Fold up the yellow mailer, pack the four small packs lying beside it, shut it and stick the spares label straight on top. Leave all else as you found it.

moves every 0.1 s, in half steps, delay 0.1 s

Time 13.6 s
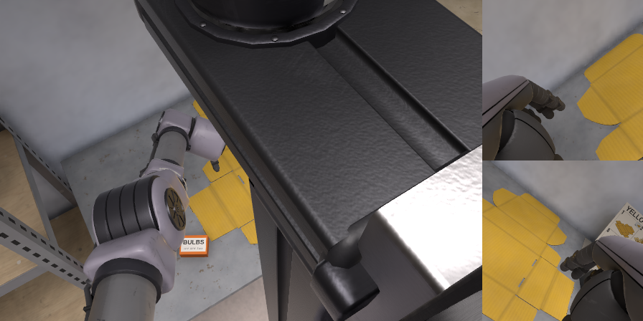C559 R561699375500600500449500586096t515488623i526605624m505606625r484606622l460602603e621642288 L459715386500600500551500414096t515512623i526395624m505394625r484394622l460398603e459616300

hold
Lm500502500
Lm500519499r501511501l500502501
Lm500544485r504542494l505524507
Lm500555462r505563467l511553495
Li500501500m500540457r503550447l512560467
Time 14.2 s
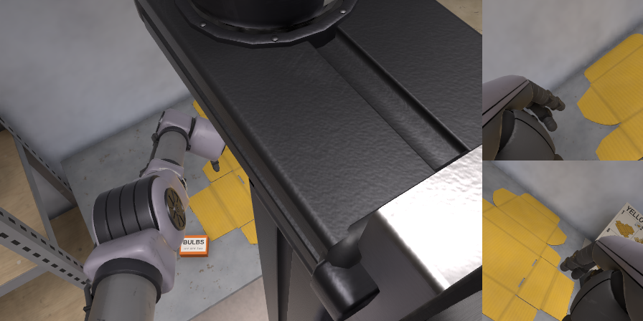C559 R561699375500600500449500586096t515488623i526605624m505606625r484606622l460602603e621642288 L459715386500600500551500414080t515512623i526395624m505440609r488439613l466426609e459616300

Lm500517470r501521458l507537454
Lm500504487r500503480l501509466
Li500499500m500501494r500501493l499498485
Lm500500495r500500495l500499494
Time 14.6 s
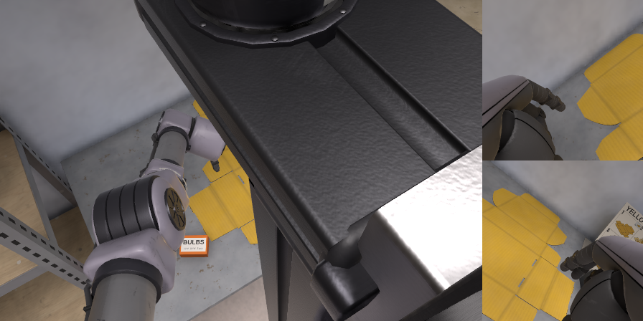C559 R561699375500600500449500586096t515488623i526605624m505606625r484606622l460602603e621642288 L459715386500600500551500414071t515512623i526395624m505457578r489461570l473462563e459616300

Rm500498500
Rm500481499r501490501l500498501
Rm500456485r504458494l505476507
Rm500445462r505437467l511447495
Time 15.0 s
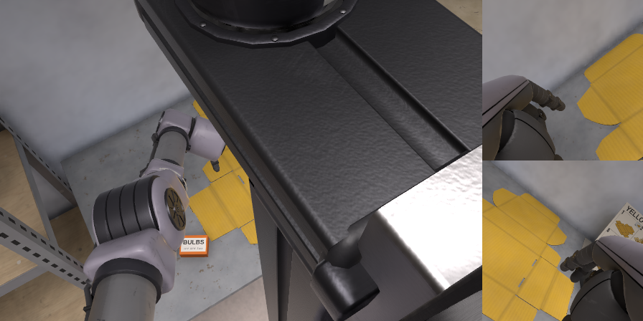C559 R561699375500600500449500586096t515488623i526605624m505593625r485599623l461600604e621642288 L459715386500600500551500414072t515512623i526395625m505456574r489460566l473462560e459616300

Ri500499500m500460457r503450447l512440467
Rm500483470r501479458l507463454
Rm500496487r500497480l501491466
Ri500501500m500499494r500499493l499502485
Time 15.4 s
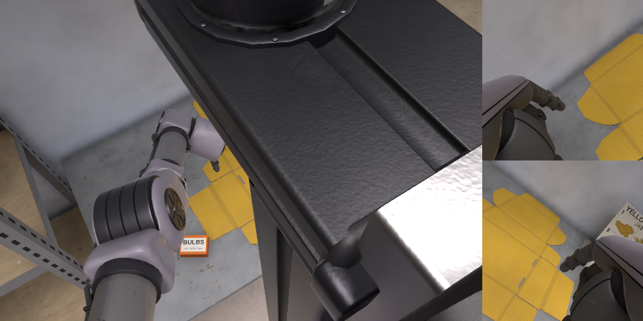C559 R561699375500600500449500586071t515488623i526604625m505544580r489540572l473536569e621642288 L459715386500600500551500414072t515512623i526395625m505456574r489460566l473462560e459616300

Ri500499501m500500495r500500495l500501494
R486496498500494500500t500503501i499492501 L483500518518502502500t500497501i500504501
R465488493500486502500t500507501i499488501 L460502543544508502500t500493501i499507501
R449484489500482502500t500510501i499488500 L447502547556514504500t500490501i499509501
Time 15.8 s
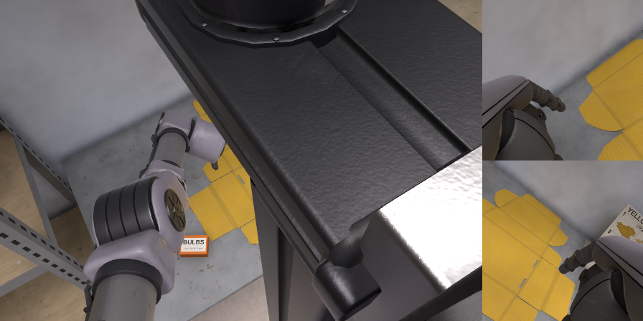C559 R558698374499600500445500583064t515491624i525596626m505544574r489540566l473538560e619643288 L455715391499599513549512414066t515509624i525399626m505456574r489460566l473462560e458618299

R453484490500482502500t500511500i499490495 L455498532552514503500t500489500i499510500
R461486493500484502500t500510498i499490491 L469492522544516502500t500490498i499510497e503532480
R467486493500486502500t500510493i499490487 L478494515534514503500t500490493i499510493e515530482
R465488491499486504500t500510489i499491489 L487498504518508500500t500490489i499510489e520520489
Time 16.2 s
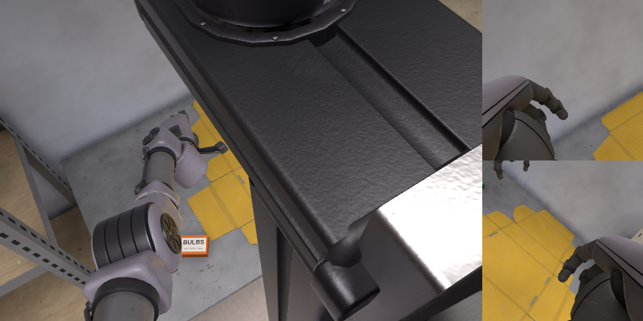C559 R549695373498600500435499576042t515505622i524581616m505544574r489540566l473538560e613648288 L447713397501590544540540417044t515494622i524414623m505456574r489460566l473462560e457626294

R467490491500486502500t500510486i500496493 L496498501506502501500t500490486i499509487e515508496
R468490496502486502500t500509490i500496497 Lt500491492i499507493e508500499
R478494497t500504495 Lt500492499i499507498m500500499r500500499l500500499
Rt500500501i500499500 L502502498500500500500t500500498i500500498m500500501r500500499
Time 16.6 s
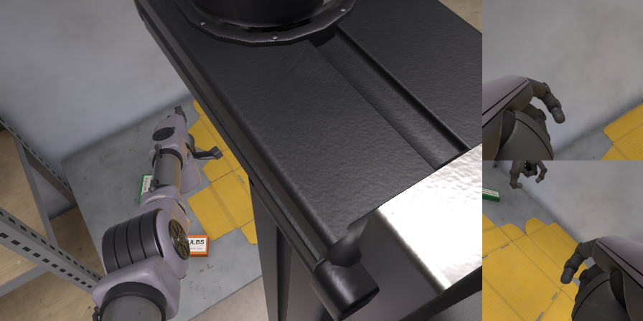C559 R543694371497600500429497570028t515517608i523575609m505544574r489540566l473538560e608651288 L447713397501589546539542418027t515483610i523425612m505456574r489460566l473462560e459627294

Rt500502500i500499500 L502500500t500499498i500501498m500500501r500499500
Lt501491495i500509495m500500499r500500499l500500499
R498498500500498500500t500502499 L498498502502502500500t500501500i500501500m500500499r500500501l500500501
R490494499500494502500 L490496501506508499500t500499500i500501500l500500501e509514491
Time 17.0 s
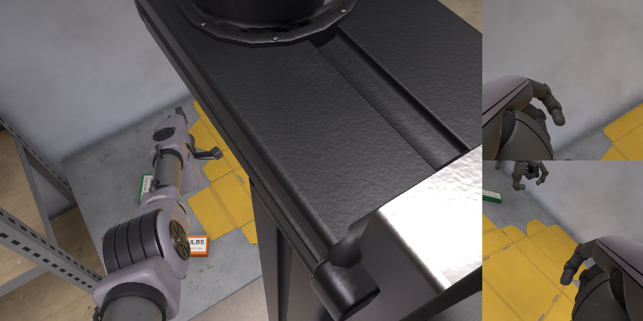C559 R543693371497600500429497570026t515518609i523574609m505544574r489540566l473538560e608651288 L447713398501588547538543418019t516478607i523430608m505456574r489460565l473462559e459627294

R480490497500490502500 L482496498511514495500t499504501i500495502m500500501r500500501e511534477
R475488495502488502500 L480494497513516494500t500501500e494542467
R467486493502486502500 L475490489515520494500e482552455
R461484491501484504500 L470484480519528496500e472550450
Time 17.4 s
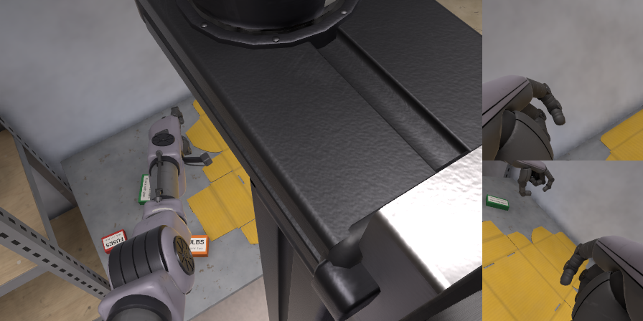C559 R538691370495600501423496564026t515518609i523574609m505544574r489540566l473538560e604653289 L443711397510584553530548418025t515481608i523426610m505456574r489460566l473462560e458634288

R459480490501482504500 L472484468516532498500e477552446
R457482488501480504500 L473482458514532500500
R457482490501478504500 L481482449512532502500
R459484490503478505500 L484482441510532503500
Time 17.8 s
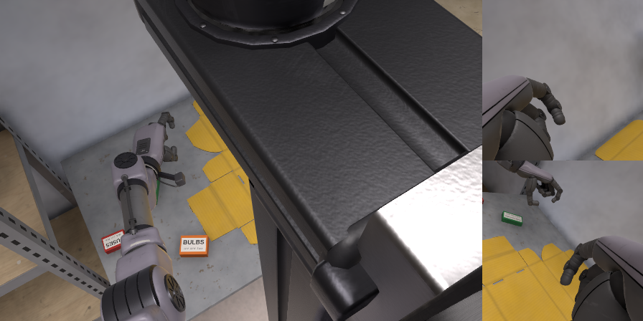C559 R530688368493600501416493554026t515518609i523574609m505544574r489540566l473538560e599656289 L439708391521579557514556418025t516481608i523426610m505456574r489460566l473462560e455642279

R459484488503478505500 L486480438505530505500
R459488486501480504500 L490478436501528506500
R459490488501480504500 L493478434499528508500
R459492488501480504500 L493476432499526510500
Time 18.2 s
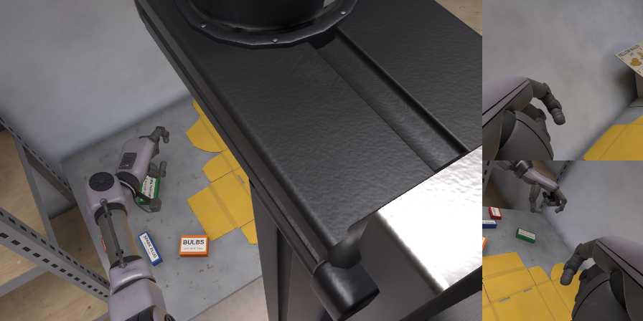C559 R521685366489599502409490541026t515518609i523574609m505544574r489540566l473538560e591659290 L437704378530579554494558419025t516481608i523426610m505456574r489460566l473462560e455651267

R459494486501478504500 L493474430496524512500
R459496486501478504500 L497474431494522511500
R461498487501478506500 L499472431494520511500
R461498487501478506500 L497470431492520513500
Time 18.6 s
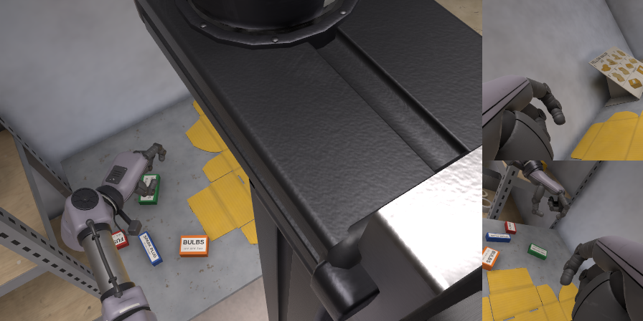C559 R513684363486599501404486526026t515518609i523574609m505544574r489540566l473538560e582661291 L436699363531583547476554420025t516481608i523426610m505456574r489460566l473462560e456656257

R461498487499478504500 L497472431490518513500
R459498486501478504500 L498470429490518515500
R461500487501478504500 L499470429490516515500
R462502485501478506500 L500468425488516515500
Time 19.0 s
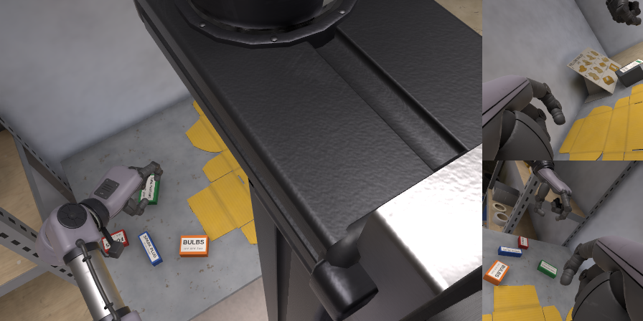C559 R504683360482598499402482508026t515518609i523574609m505544574r489540566l473538560e571663292 L436692345527589536459544420025t516481608i523426610m505456574r489460566l473462560e457661245

R462502485501478506500 L500470425488514515500
R462500485501476506500 L500470423488514516500
R464500485501476506500 L501470421486514516500
R462498485503476506500 L501470421484514516500
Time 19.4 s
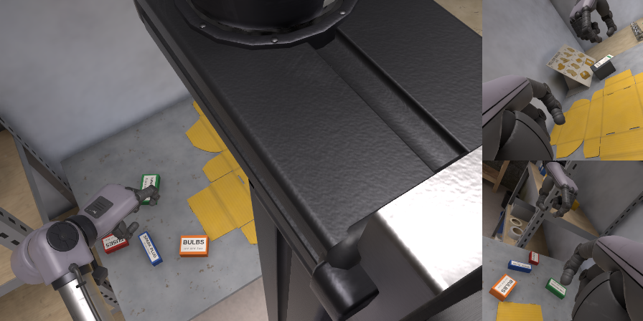C559 R497684357479598497403478494026t515518609i523574609m505544574r489540566l473538560e565663293 L436687331520594527448534421025t516481608i523426610m505456574r489460566l473462560e458662238

R471500488501484504500 L500478443488510513500
L499490476
hold
L500500502
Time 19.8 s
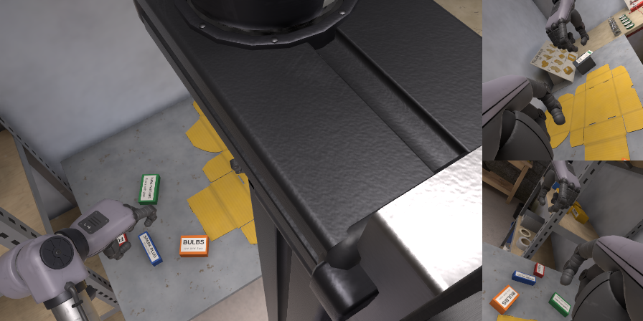C559 R492683355476597496404476485026t515518609i523574609m505544574r489540566l473538560e559663294 L435683321514597520442525423025t516481608i523426610m505456574r489460566l473462560e458663233

hold
B500496500
B500486500
B501473501
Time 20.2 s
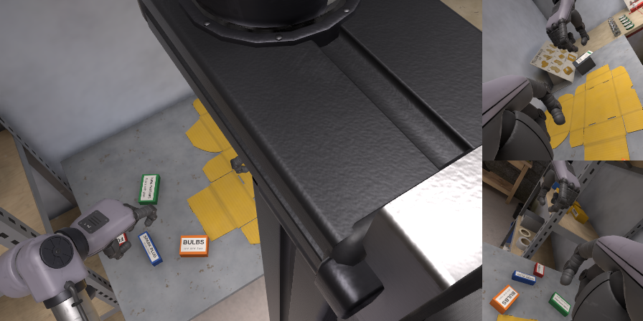C559 R493684356476597496404476485026t515518609i523574609m505544574r489540566l473538560e561663295 L436683322514597520442524423025t516481608i523426610m505456574r489460566l473462560e460663234

B501460501
B501450501
B502441501
B502436501
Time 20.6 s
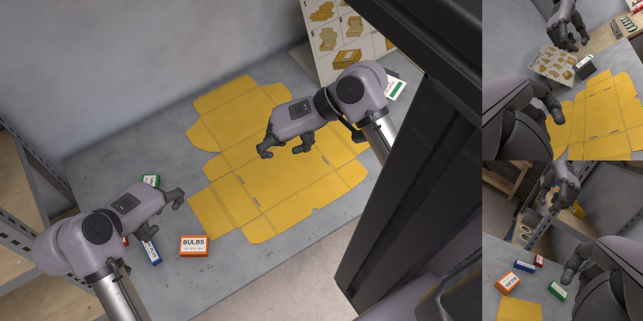C559 R510684366477597496404476485026t515518609i523574609m505544574r489540566l473538560e577663305 L453683332515597520442525422025t516481608i523426610m505456574r489460566l473462560e476663244

L502500502 B502434501
B502434502
B502437502
B501443501
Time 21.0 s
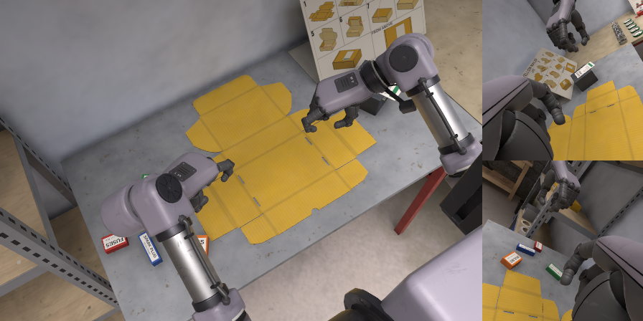C559 R533683382477597496404476484026t515518609i523574609m505544574r489540566l473538560e600663321 L476683347515597520442525422025t516481608i523426610m505456574r489460566l473462560e499663259

B501452501
R498500498 B501461501
B501474501
B500486500
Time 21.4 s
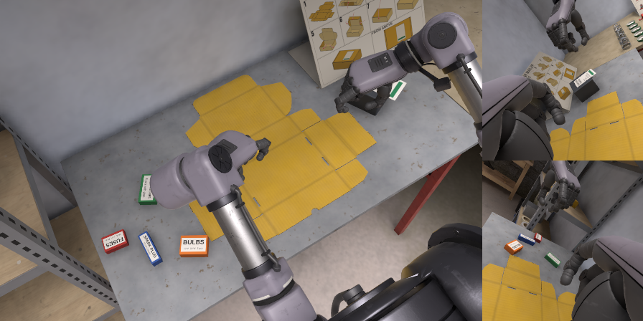C559 R546683391477597496404476484026t515518609i523574609m505544574r489540566l473538560e614663330 L490683356514597520443525422025t516481608i523426610m505456574r489460566l473462560e514663268

hold
hold
hold
hold
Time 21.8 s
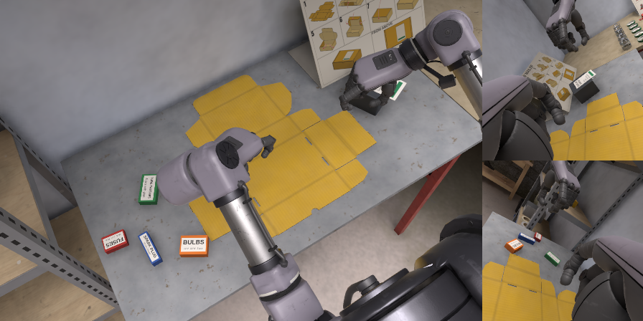C559 R547683391476597495404476484026t515518609i523574609m505544574r489540566l473538560e615663330 L491683356514597520442525422025t516481608i523426610m505456574r489460566l473462560e514663268

hold
hold
R500502500
R500508500e500508500 L500508500e500508500
R500518500e500518500 L500518500e500518500
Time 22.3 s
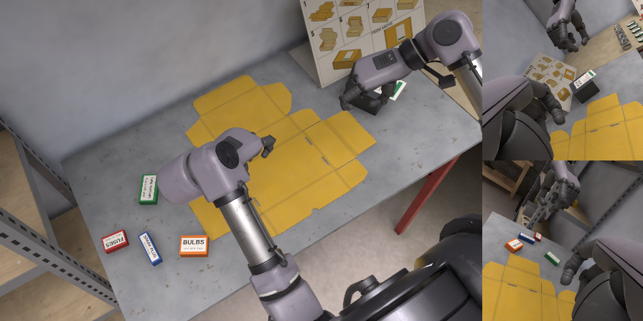C559 R547684391476597496404476484026t515518609i523574609m505544574r489540566l473538560e615663330 L491683356514597520442525422025t516481608i523426610m505456574r489460566l473462560e514663268

R500530500e500530500 L500530500e500532500
R500540500e500540500 L500540500e500540500
R500550500e500546498 L500550500e500546498
R500554500e500546498 L500554500e502546498
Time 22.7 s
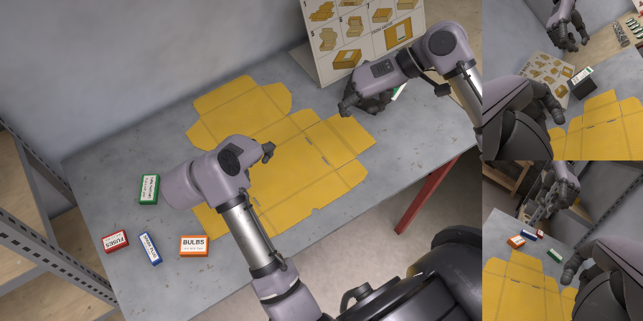C559 R547692391477597496404476484026t515518609i523574609m505544574r489540566l473538560e615671330 L491692357514597520442525422025t516481608i523426610m505456574r489460566l473462560e514671268

R500552500e500544498 L500552500e502544498
R500548500e500544498 L500548500e502544498
R500540500e500542500 L500540500e500542500
R500540500e500542500 L500540500e500542500
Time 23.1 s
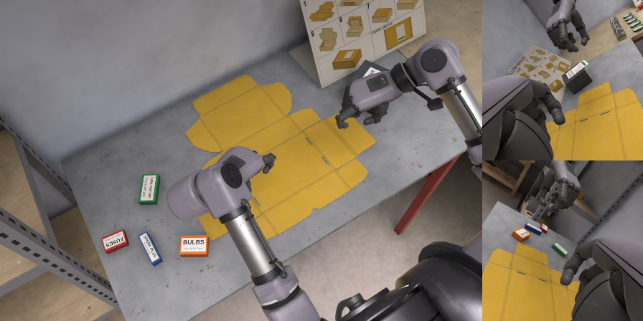C559 R547701391477597495404476484026t515518609i523574609m505544574r489540566l473538560e615678330 L491701356514597520443525422025t516481608i523426610m505456574r489460566l473462560e515678268

R500542500e500544500 L500542500e500544500
R500542500e500544500 L500542500e500544500
R500542500e500544500 L500542500e500544500
R500542500e500544500 L500542500e500544500
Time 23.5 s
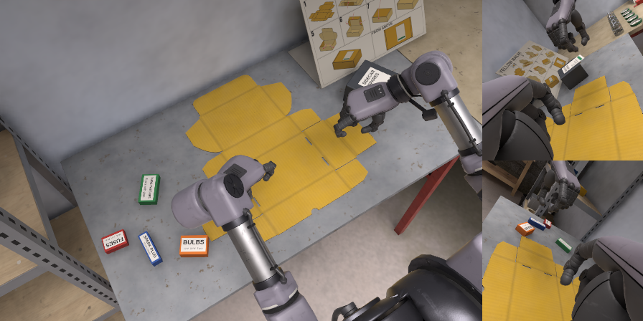C559 R547711391476597496404476484026t515518609i523574609m505544574r489540566l473538560e615689330 L491711357514597520442525422025t516481608i523426610m505456574r489460566l473462560e515689268

R500544500e500544500 L500546500e500544500
R500544500e500544500 L500544500e500544500
R500546500e500544500 L500544500e500544500
R500544500e500544500 L500542500e500544500
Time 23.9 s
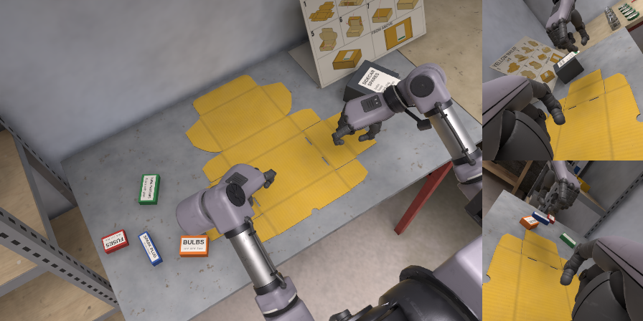C559 R547720391476597496404476484026t515518609i523574609m505544574r489540566l473538560e615698330 L491720357514597520442525422025t516481608i523426610m505456574r489460566l473462560e515698268

R500540500e500544500 L500542500e500544500
R500542500e500544500 L500542500e500544500
R500540500e500544500 L500540500e500544500
R500536500e500544502 L500536500e498544502
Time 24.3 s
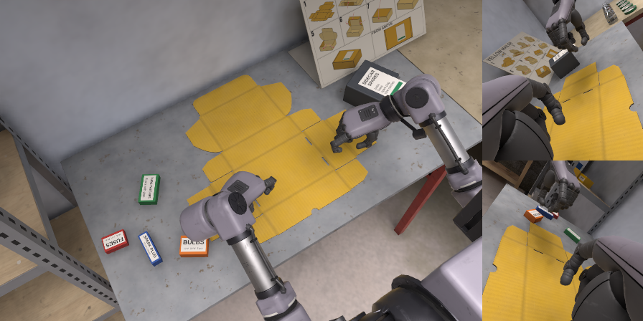C559 R547729391476597496404476484026t515518609i523574609m505544574r489540566l473538560e615707330 L491729356514597520442525422025t516481608i523426610m505456574r489460566l473462560e515707268

R500524500e500536502 L500526500e498536502
R500512500e500518502 Le498518502
hold
hold
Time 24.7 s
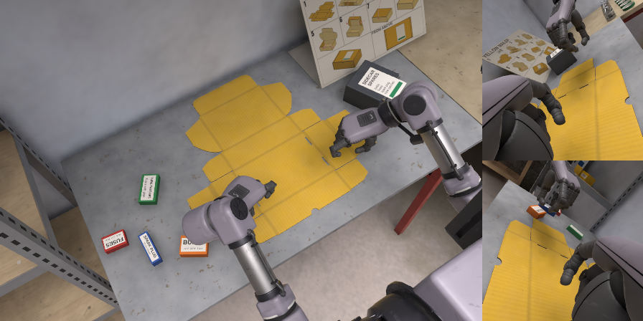C559 R547732391476597496404476484026t515518609i523574609m505544574r489540566l473538560e615712330 L491732357514597520442525422025t516481608i523426610m505456574r489460566l473462560e514712268

hold
hold
R517530506501490496500 L488532486495510503500
R535560513503478492500 L473562474493522507500
R544576518504472488500 L464576467491528509500
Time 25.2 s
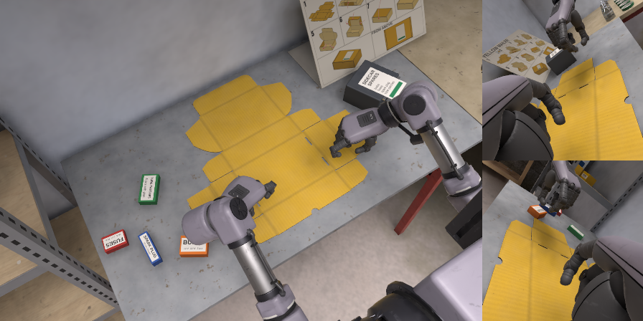C559 R548734391477597495404477482026t515518609i523574609m505544574r489540566l473538560e616712331 L490734356514597519441524423025t516481608i523426610m505456574r489460566l473462560e513712268

R542572518504472488500 L466574467491526507500
R534564515503478490500 L473568472493522507500
R525556507503484494500 L482558481495516505500
R514550502 L491548491
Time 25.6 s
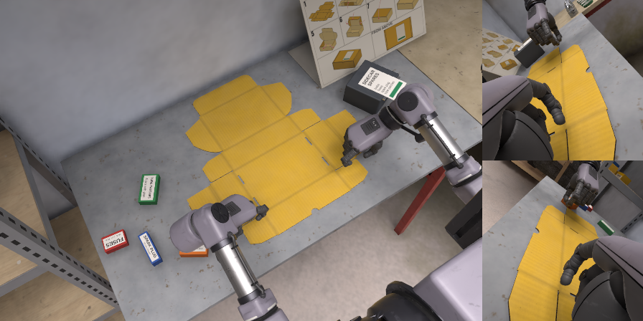C559 R557749394486599494408484464026t515518609i523574609m505544574r489540566l473538560e619711337 L483749349512599511426516434025t516481608i523426610m505456574r489460566l473462560e506711267

R504540501 L496538497
R498522500 L500522500
hold
hold
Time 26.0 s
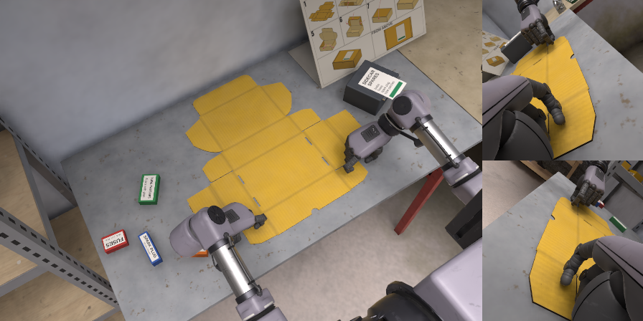C559 R558757395487599494409486460026t516518608i523574609m505544574r489540566l473538560e619710338 L482757348511599509424514437025t516481608i523426610m505456574r489460566l473462560e506710267

R496504497 L504504503
R493504495 L505504505t499501501
R487502492 L511504508
R484502488t499501501 L517502510
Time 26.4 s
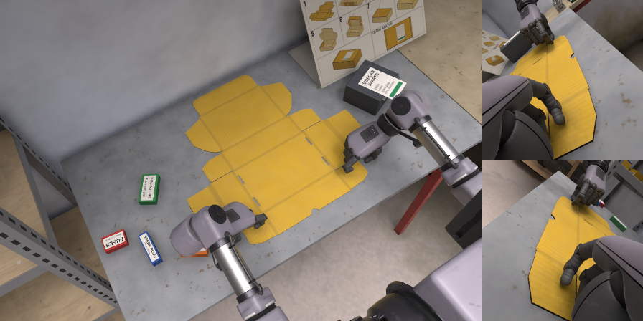C559 R558757395487599495409486460026t516518608i523574609m505544574r489540566l473538560e618710337 L482757348510599509424514437025t516481608i523426610m505456574r489460566l473462560e506711268

R482502487 L521504511t499501502
R484504488 L519504511
R489504490t500502501 L513504506t500500502
R493502491 L510504501500502498500
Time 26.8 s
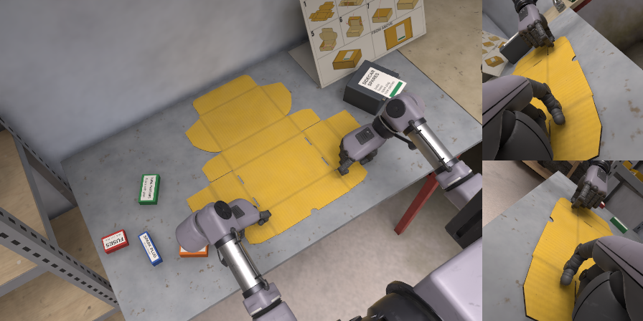C559 R555757393488599495409487460028t515516608i523574609m505544574r489540566l473538560e615711336 L485756350510599509424513436028t515484609i523426610m505456574r489460566l473462560e509711270

R493494493 L510496501t501497501
R493484493t501505500 L510486503t501496500
R491472493 L510474503t502494500
R489462492t502507499 L511462508t502492498
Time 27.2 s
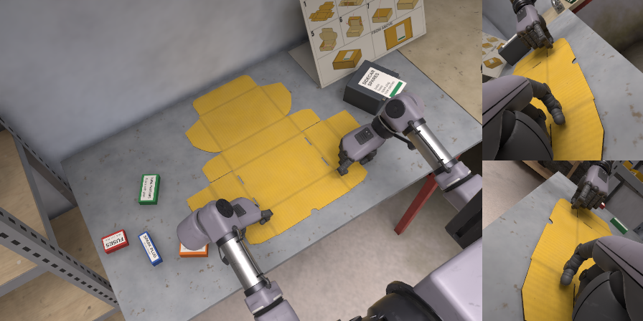C559 R554754392488599495409487460029t514514610i523574609m505544574r489540566l473538560e614711335 L486755350510599508423513437031t514487610i523426610m505456574r489460566l473462560e509711271

R481454489t502508498 L518454513t502491498
R472450482t502509498 L528450518t502490497
R457452474t502511497 L543450526503498496500t501489497
R446460464497500506500 L556458532505498493500t501488497
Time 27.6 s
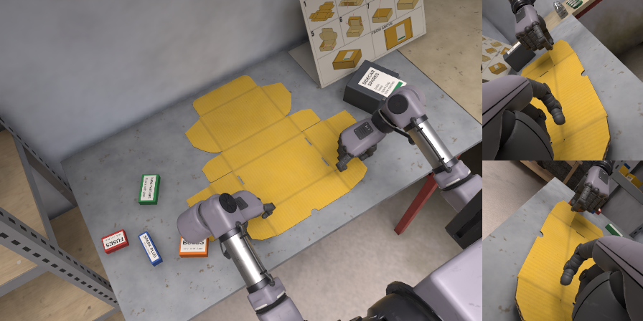C559 R552746391488599495409487460030t515514609i523574609m505544574r489540566l473538560e612711334 L488746352510599508423513437031t515487610i523426610m505456574r489460566l473462560e511711272

R437474459492500515500t502511498 L566474537510500485500
R437492457487500524500t501510499 L568494537515500478500t500490499
R439512457486500530500 L566514535520500474500
R447526462488502529500t499500501 L558528532519500476500t498501501
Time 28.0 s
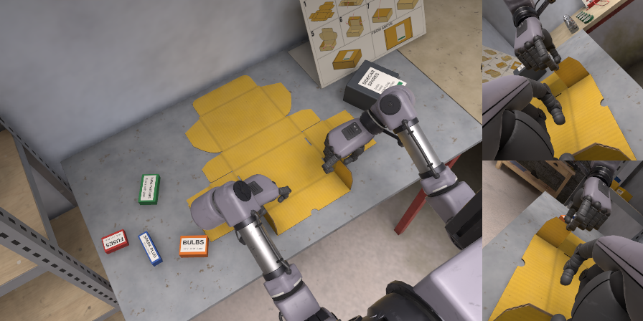C559 R540739384480597491411478461018t517526606i523574609m505544574r489540566l473538560e603711329 L500739359518597514425523438018t518474606i523426610m505456574r489460566l473462560e520711278

R458546470491502521500t499497502 L545546524514500484500t498504502
R472558482t499495502 L528556516507500491500t499505502
R487558492497500504500t499494502 L513556508t499505501
R495548495t499494502 L504548503t500505501
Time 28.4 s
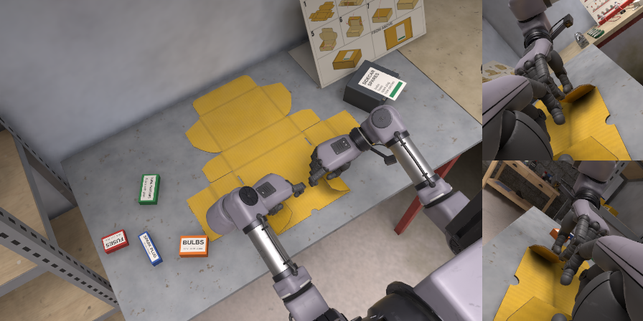C559 R530749378466593485415463463020t516524608i523574609m505544574r489540566l473538560e602711326 L510749365529593523428537441021t515477608i523426610m505456574r489460566l473462560e523711278

R500526500t499495501 L500528500t500505501
R502502500 L500502500
R504462501t499495501 L499462496t499505501
R507418505502500498500 L493420493500498502500
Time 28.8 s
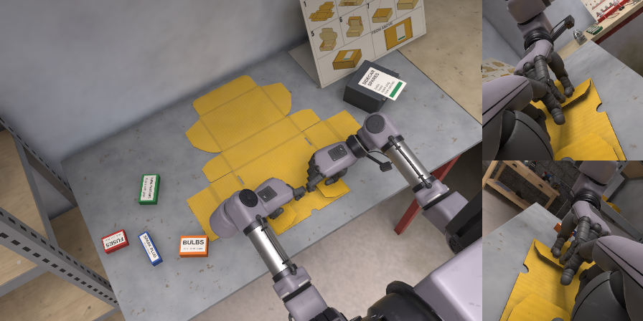C559 R530752378466593485415463463024t516520609i523574609m505544574r489540566l473538560e602711326 L510752365529593523428537441024t516480608i523426610m505456574r489460566l473462560e523711277

R512400516505502493500 L478400495495498507500
R518408533506504487500t500500499 L464406499490496511500t500499500
R516444563504510484500t500501499 L437442516488490511500
R514476593504516486500t500502500 L411476532491484509500
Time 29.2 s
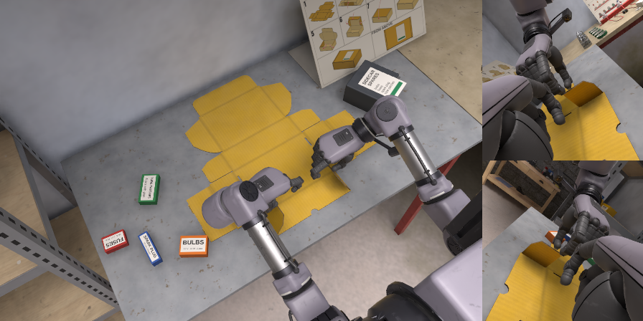C559 R533734382471595489412469464027t515517608i523574609m505544574r489540566l473538560e600710330 L504734364523595520428531438027t515483608i523426610m505456574r489460566l473462560e520710281

R512494609504518488500 L398494541491482509500
R511498612504520488500 L395498542491480509500
R503506609503522490500 L401508547493478507500
R497516609503522490500 L404518552493478507500
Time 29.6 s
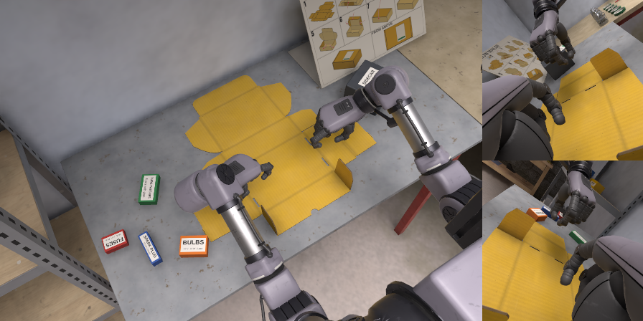C559 R536732405479598494405478476025t515519609i523574609m505544574r489540566l473538560e601705347 L483732372515598516436522427026t515482608i523426610m505456574r489460566l473462560e504705288

R490524606503522492500 L412524557493478507500
R487530607503522492500 L413528561495478505500
R484534603503524492500 L415534561495476505500
R483542595503524494500 L420542556495476505500
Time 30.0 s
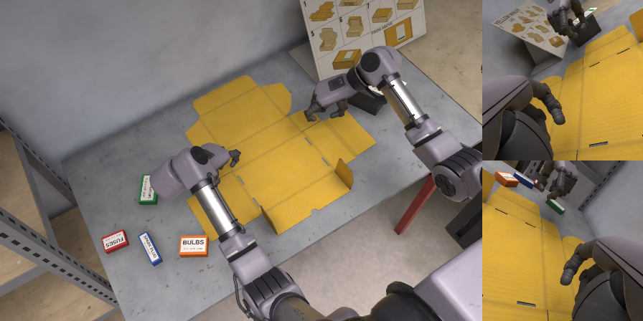C559 R534737424483599497402483489025t515519609i523574609m505544574r489540566l473538560e598699358 L467737383510599513446517418026t515482608i523426610m505456574r489460566l473462560e496699296

R485566579503526496500 L435564550497474504500
R486580559502526498500 L454580540500474502500
R492560529502518500500 L479562521502482502500
R495526509
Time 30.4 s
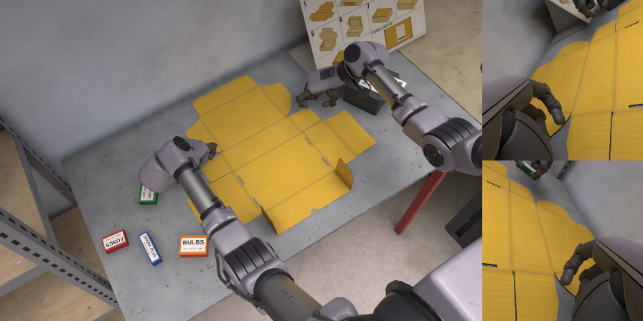C559 R531750442486599500401486508025t515519609i523574609m505544574r489540566l473538560e591688371 L452751393507599512463514408026t515482608i523426610m505456574r489460566l473462560e488688307

hold
R498502498 L502502500500500502500
hold
hold
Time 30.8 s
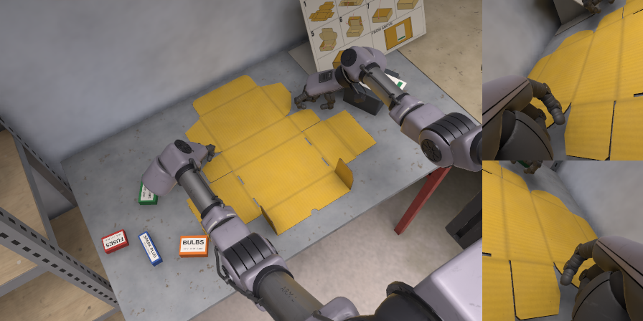C559 R531752443486599501401486509025t515519609i523574609m505544574r489540566l473538560e591688370 L451752394505599513464514408026t515482608i523426610m505456574r489460566l473462560e489689307

hold
hold
R496520497500502500500 L503522505
R495538493 L505538509500502500500
R489532490 L511532512
